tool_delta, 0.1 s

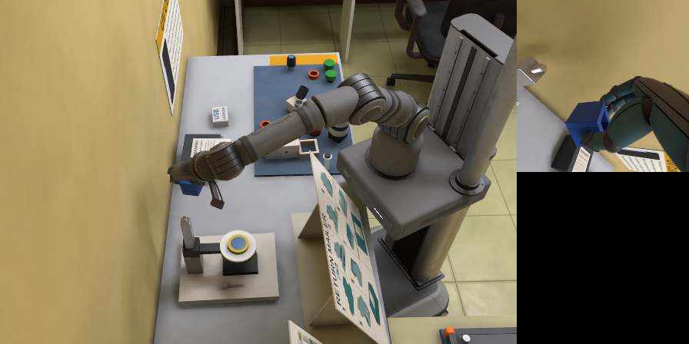R -187 951 779, 3 90 43, -98 -5 18, 35, tips 13 13 104, 18 61 105, 3 62 105. Base. Camera 1225, -2 76 64, 100 3 0

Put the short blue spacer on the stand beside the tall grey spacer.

R533499457483499486485t502522495i499487497m500493498 B500500500
